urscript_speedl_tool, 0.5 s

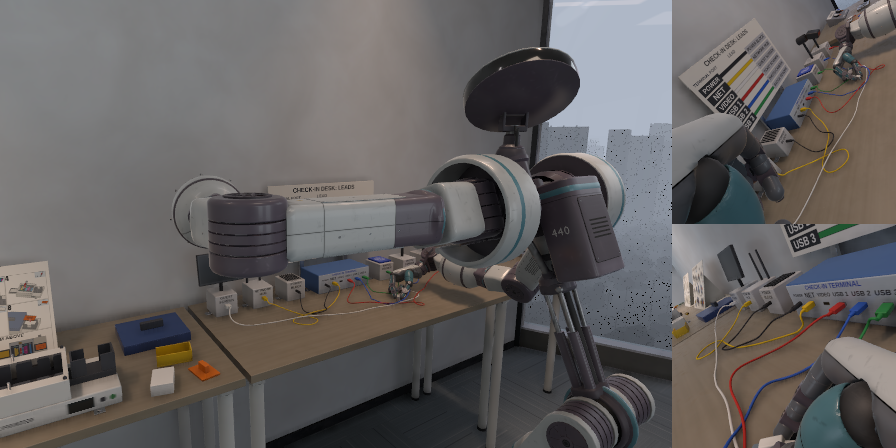R 258 610 1673, -23 57 -79, -95 4 30, 0, tips 23 44 154, 24 69 156, 9 54 89. L -259 339 1160, 0 98 18, -30 17 -94, 9, tips 24 -38 133, 26 -80 135, 9 -54 93. Base. Camera 1425, 0 18 98, 100 0 0

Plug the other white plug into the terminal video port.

speedl(in_tool([0.015, 0.001, -0.006, 0.00, 0.00, 0.00]), a=5) # right
rq_move(255) # right
set_thumb([0.002, 0.007, -0.004]) # right
set_index([0.002, -0.008, -0.005]) # right
set_middle([0.000, 0.001, -0.015]) # right
speedl(in_tool([0.000, 0.000, 0.000, 0.00, 0.00, 0.00]), a=5) # left
rq_move(236) # left
set_thumb([0.000, 0.000, 0.000]) # left
set_index([0.000, 0.000, 0.000]) # left
set_middle([0.000, 0.000, 0.000]) # left
set_base([0.000, 0.000, 0.000])
